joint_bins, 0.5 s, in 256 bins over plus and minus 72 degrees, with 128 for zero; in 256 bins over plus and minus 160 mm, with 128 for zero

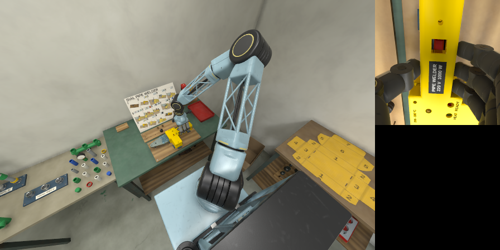R joints 53 49 51 124 -66 41 -137, 579 -112 61, 0 -3 -100, -100 -4 0, 40, tips 0 -33 175, 30 31 178, 0 31 177, -30 31 178. Torso joints 539. Base. Camera 6 164 875, 55 -32 -77, -51 -86 0

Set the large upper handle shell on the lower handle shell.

128 128 127 128 127 128 128 42 128 128 128 128 128 128 128 128 128 128 128 128 128 128 128 128
